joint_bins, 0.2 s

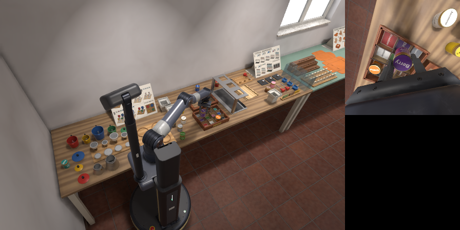R joints 66 76 31 0 73 -21, 322 -607 148, -1 0 -100, 71 71 -1, 49. Torso joints 589. Base. Camera -761 298 1510, 61 -33 -72, -46 -89 1

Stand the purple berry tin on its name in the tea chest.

128 131 126 128 127 128 90 128 128 128 128
